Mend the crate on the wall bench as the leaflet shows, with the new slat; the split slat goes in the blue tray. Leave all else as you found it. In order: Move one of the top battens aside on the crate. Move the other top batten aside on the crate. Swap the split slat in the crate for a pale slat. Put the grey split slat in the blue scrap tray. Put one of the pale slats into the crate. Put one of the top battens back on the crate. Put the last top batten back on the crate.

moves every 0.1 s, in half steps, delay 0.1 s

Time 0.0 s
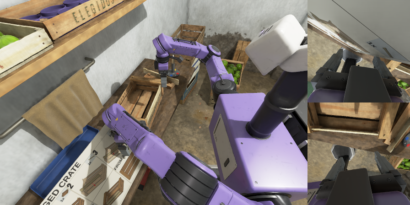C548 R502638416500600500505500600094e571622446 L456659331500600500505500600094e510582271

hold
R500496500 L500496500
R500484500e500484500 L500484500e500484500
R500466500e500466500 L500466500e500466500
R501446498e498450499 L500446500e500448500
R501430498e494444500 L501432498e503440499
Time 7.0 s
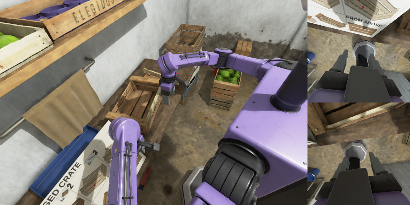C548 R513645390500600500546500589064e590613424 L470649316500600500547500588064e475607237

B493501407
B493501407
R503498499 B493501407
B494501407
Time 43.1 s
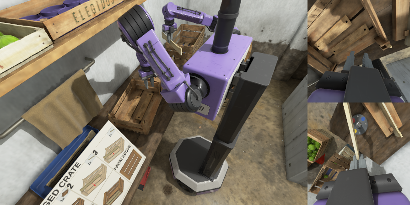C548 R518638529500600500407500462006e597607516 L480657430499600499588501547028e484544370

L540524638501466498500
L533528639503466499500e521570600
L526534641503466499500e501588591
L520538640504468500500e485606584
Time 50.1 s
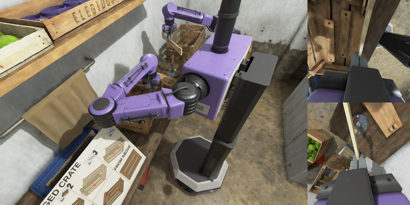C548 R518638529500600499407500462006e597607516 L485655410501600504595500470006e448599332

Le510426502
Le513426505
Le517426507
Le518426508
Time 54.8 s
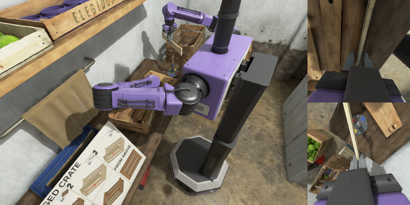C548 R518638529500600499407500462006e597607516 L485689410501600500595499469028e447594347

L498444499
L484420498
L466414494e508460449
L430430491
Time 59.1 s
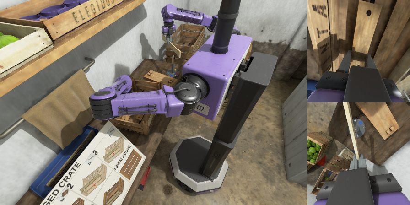C548 R516639521500600500406500467006e596607517 L444686412500600500595500470043e448594336

R462514363498522499500 L492402477500460500500
R461514365497522501500 L491422475498454499500
R461514365497522501500e436496497 L489436474498450499500
R463514365497524501500e431498495 L489446469498450499500
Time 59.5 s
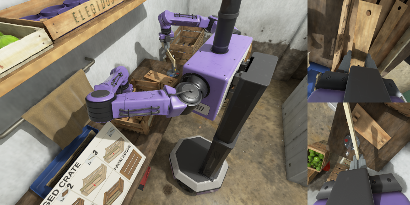C548 R510641499500600500402500478006e589607517 L443669408499600501599501490043e450587329

R463514364497524501500e422502489 L488450467500450500500
R463514365497522501500e416498485 L488454467500450500500e514486460
R462516363497522501500e409496480 L487458464500452500500e514488460
R461516365498522499500e403496473 L486466460498452499500
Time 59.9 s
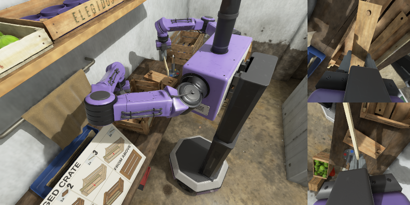C548 R504644478500600499400500492006e577606515 L442661403499600501598501518043e452583323

R461514365498522499500 L483470456500452500500
R461512365497522501500 L483478452500450500500
R463514365497522501500e398490449 L482486449500450500500
R463512364497524501500e400490443 L481492451500450500500
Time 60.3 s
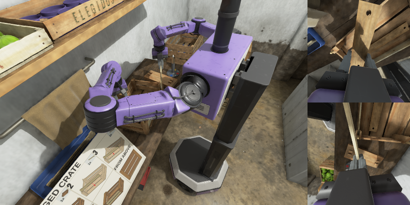C548 R498646456500600498400500504006e561605510 L439656397499600500590500544043e455582316

R462512363497524501500e398492432 L482498454498452499500
R461512365497524501500e403494425 L483502456498452499500
R460510367497522501500e408492419 L485506459498452499500
R463514370497522501500e416492415 L486506462500450500500
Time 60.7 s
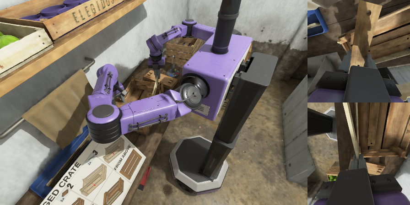C548 R492649434500600498402500517006e545603500 L436655389500600500574500567043e458584309

R466516378499520502500e427496416 L487508462500450500500
R474528407499516502500 L486508462500452500500
R481536440 L487508462500452500500
R492532473 L488510467500456500500
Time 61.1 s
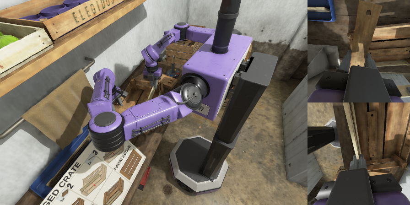C548 R486651414500600498404501529006e532602486 L434656383500600500553500585043e460587304

R497520492 L491508475500462500500
R500506500497500501500 L493506484500474500500
L498502490
hold
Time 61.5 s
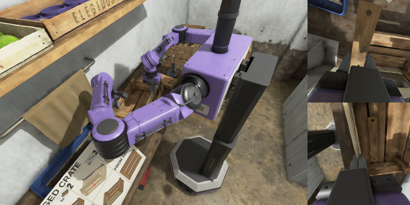C548 R485656410499600497405500530006e530604483 L432658378500600500533500594043e463589301

hold
hold
R499500502
R499506502
R497518501499502502500
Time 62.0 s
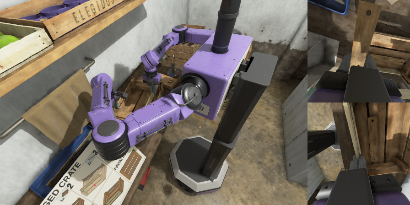C548 R485656410499600496405500530006e530604483 L432658377500600500531500595043e463590300

R497528501
R499534502e501526498
R501532503e501524498
R501530503e504526502
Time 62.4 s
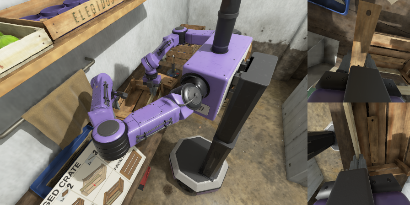C548 R485660411499600496405500531006e531606484 L432658377500600500531500595043e463590300

R501524503
R503516503
R502508505502500501500
R501506503503500499500
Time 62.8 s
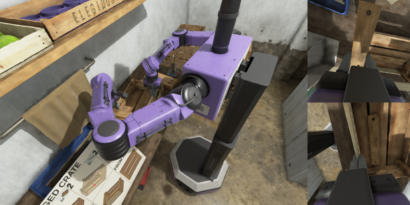C548 R485664411498600496405500531006e531610484 L432658377500600500531500595043e463590300

R501508503505500498500
R499510502508500497500
R500508500
hold
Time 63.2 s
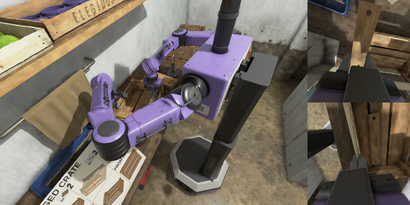C548 R485665411500600499405500531006e531610483 L432658377500600500531500595043e463590300

R499502497
hold
hold
hold
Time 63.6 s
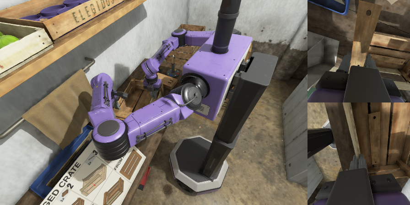C548 R485665411500600500405500531006e530609482 L432658377500600500531500595043e463590300

hold
R500518500
R500538500e504530500
R502552501500502500500
R500552500
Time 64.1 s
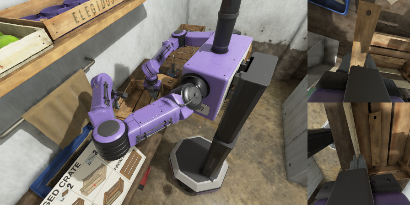C548 R485670411500600500405500531006e530612481 L432658377500600500531500595043e463590300

R500544500
R500534500
R500520500
hold
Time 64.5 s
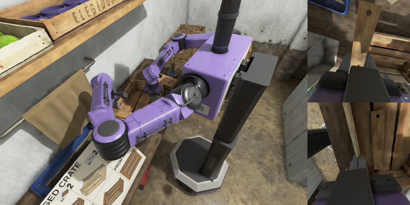C548 R485676411500600500405500531006e530615481 L432658377500600500531500595043e463590300

hold
hold
hold
R500500500500500500522
hold
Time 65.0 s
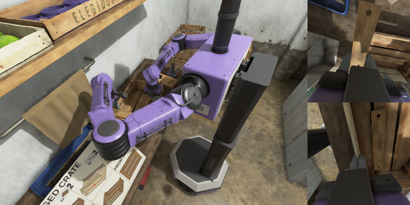C548 R485676411500600500405500531006e531616481 L432658377500600500531500595043e463590300

hold
hold
R502484501
R502454501e497476503
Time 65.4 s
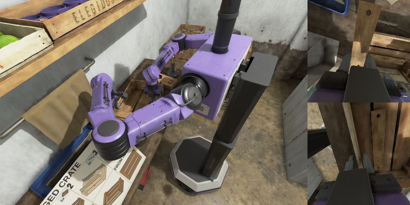C548 R485676411500600500405500531028e531616481 L432658377500600500531500595043e463590300

R492432510e496464505
R474426526e500460511
R452450549500500500536e502478510
R430488570e505500509
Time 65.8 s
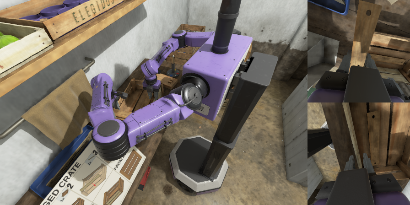C548 R483667413500600500405500531028e530611482 L432658377500600500531500595043e463590300

R425524577e507522505
R432546569500502500500e506534500
R451544551500502500500e505532498
R473530528
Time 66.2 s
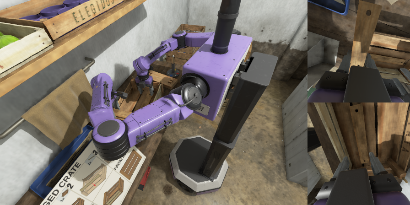C548 R471669424500600500405500531064e531613483 L432658377500600500531500595043e463590300

hold
hold
hold
hold
R495516485
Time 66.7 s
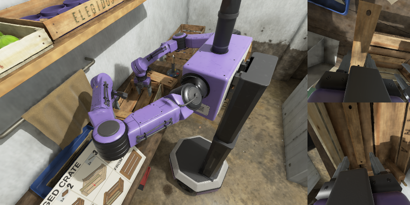C548 R469672426500600500405500532064e531615483 L432658377500600500531500595043e463590300

R491536470
R485562457
R484578455e484544450
R489584465e492548458
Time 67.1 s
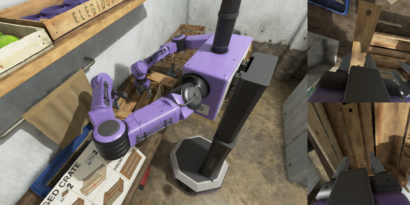C548 R467678422500600500405500532064e529619477 L432658377500600500531500595043e463590300

R493580480e500548470
R499566493501500503500e505536483
R501550498
R503530499
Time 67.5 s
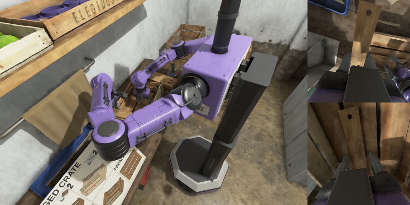C548 R466690418501600500405500532064e529625473 L432658377500600500531500595043e463590300

R500514500 L500500500
R500506500
R499502502500500500460
R502500501500500500460
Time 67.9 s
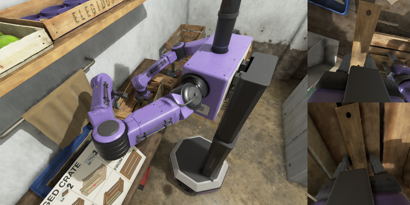C548 R466693418500600501405500532064e529626472 L432658377500600500531500595043e463590300

R502500501500500500460
R500498500500500500490
R500498500500500500490
R500498500500500500490
hold
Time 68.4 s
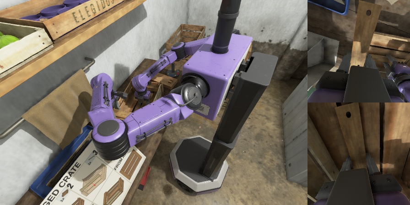C548 R466693418500600501405500532043e529626472 L432658377500600500531500595043e463590300

hold
hold
R500500500
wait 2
R500484500
R500464500
R500430504500506500500e496468516
R499404508500514500500e495454522
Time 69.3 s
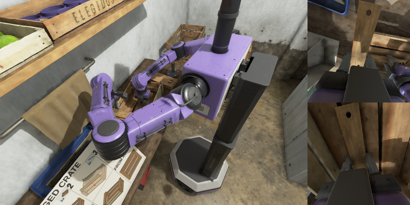C548 R466689418500600501405500532043e529624473 L432658377500600500531500595043e463590300

R498392514500528500500e496446524
R498394521500536500500
R497406523498544499500
R497416527498546499500
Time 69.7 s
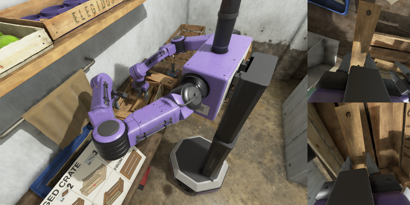C548 R466672421499600500412499548043e528615478 L432658377500600500531500595043e463590300

R499426530498548499500e502448520
R500432532501548498500e507454520
R502442538501548498500
R504448543501546498500
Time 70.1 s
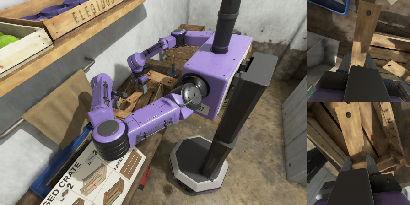C548 R466662425500600500426500567043e529608480 L432658377500600500531500595043e463590300

R507462551500546500500
R512474559500546500500
R515490569500548500500e535486547
R519500575500548500500
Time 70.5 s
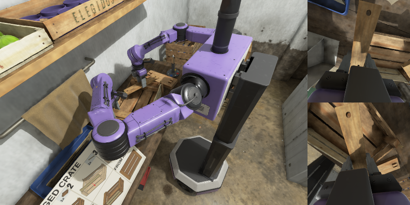C548 R467656433500600500446500584043e532602485 L432658377500600500531500595043e463590300

R518508570498548499500
R517508563500546500500
R514504551500546500500
R510498543501546498500e523488523
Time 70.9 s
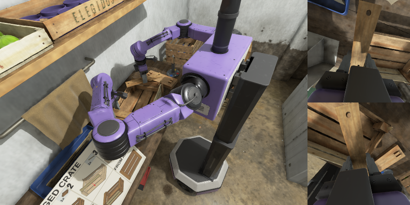C548 R469657445500600500470500595043e537600493 L432658377500600500531500595043e463590300

R510494534501548498500e520490519
R507492531498548499500 L503500499e501504498
R506492526500548500500 L519500495
R505496524500546500500 L540502488
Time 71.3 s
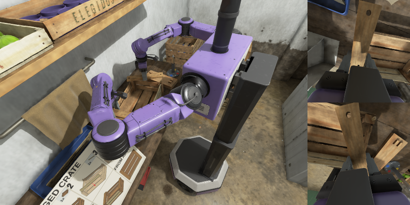C548 R471656451500600500500500600043e541598497 L432658377500600500531500595043e463590300

R504500521500546500500 L557500482
R505508519500544500500 L563502478498498499500
R503522514500536500500 L555510482
R502532512500524500500 L543520485
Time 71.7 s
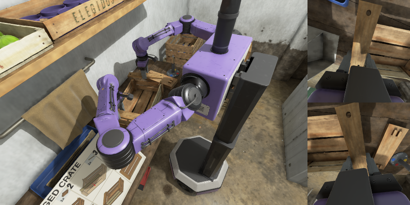C548 R471657454500600500522500597043e543596498 L440658375499600500530500595043e466594296

R501530507 L526520494
R500518504500506500500
hold
hold
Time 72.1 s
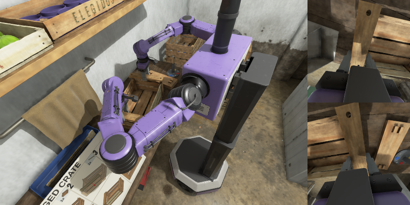C548 R471661455500600500530500595043e543597498 L445661373500600499530501595043e468597293

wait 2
R500500500
R501504498 L500504500502500501500
R501508498 L499508497
R501512498 L501512498
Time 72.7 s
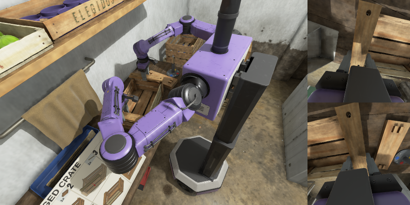C548 R471661455500600500530500595043e543597498 L445661373500600499530501595043e468597293

R501514498 L501514498
R501514498e498512499 L500516500
R500514500e498514499 L500516500
R500514500e498514499 L499514502
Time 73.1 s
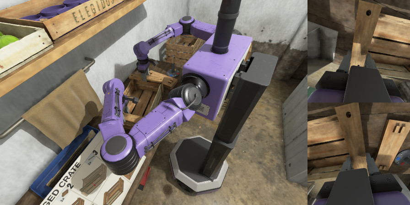C548 R471663455500600500530500595043e543598498 L445663373500600500530500595043e468598293

R500514500e498510499 L499514502
R500514500e500510500 L500514500e498498499
R500516500 L498514499e499496502
R500512500 L498512499
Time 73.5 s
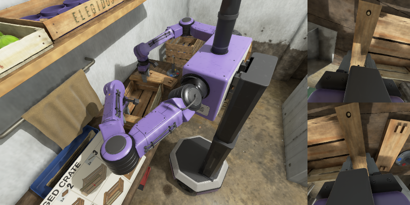C548 R471666455500600500530500595043e543600498 L445666373500600500530500595043e468598293

hold
hold
hold
R500500500500500500521 L500502500500500500521
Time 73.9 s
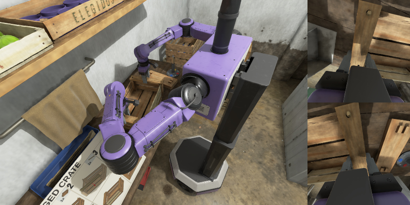C548 R471667455500600500530500595043e543601498 L445667373500600500530500595043e467598294

hold
hold
hold
hold
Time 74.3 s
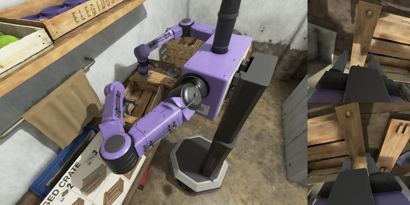C548 R471667455500600500531500595043e543601498 L445668373500600500530500595064e467598294

hold
R500496500 L500494500
R502468501 L500468500
R504436500 L502436501
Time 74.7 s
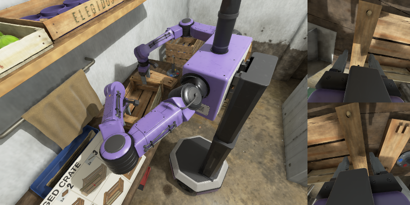C548 R471667455500600500530500595064e543601498 L445667373500600500530500595064e467598294

R517400501e516442509 L509402504
R533382499e528438516 L517384507
R543388501 L522388509
R545408501 L521406511
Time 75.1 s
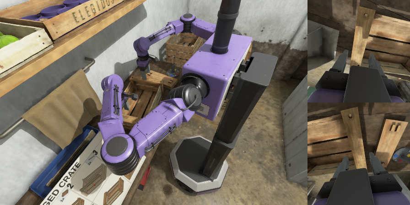C548 R473655455500600500530500595064e545594499 L445655374500600501530500595064e468597293

R534444501 L516440509
R519472501
hold
R500498500 L500498500
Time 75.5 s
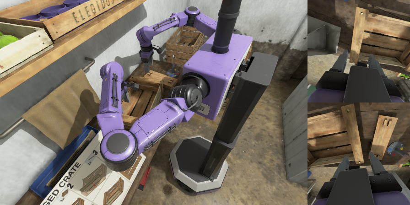C548 R479643455499600500530500595064e549586501 L448643375499600500530500595064e468594293

hold
hold
hold
hold
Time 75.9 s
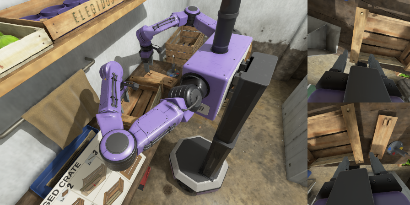C548 R479642455500600500530500595064e549586501 L448642375500600500530500595064e468593294

hold
hold
hold
hold
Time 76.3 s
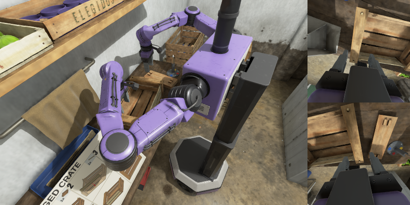C548 R479642455500600500530500595064e549586501 L448642375500600500530500595064e468593294

hold
hold
hold
hold
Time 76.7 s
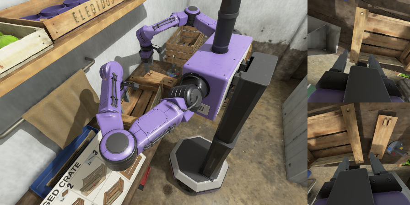C548 R479642455500600500530500595064e549586501 L448642375500600500530500595064e468593294

done
